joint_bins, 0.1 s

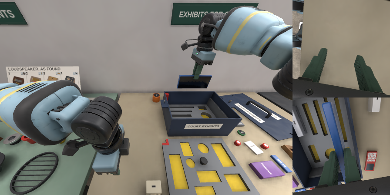R joints 141 16 -111 37 -66 99 -72, 667 -249 1104, 1 0 -100, 100 1 1, 11. L joints 127 31 -92 132 98 -87 12, 335 93 955, 0 0 -100, 100 2 0, 49. Torso joints 397. Base. Head 0 37. Camera 205 2 1315, 80 0 -60, 0 -100 0

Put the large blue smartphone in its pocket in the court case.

128 127 128 126 128 128 127 0 128 128 128 128 128 128 127 112 128 129 131 129 128 128
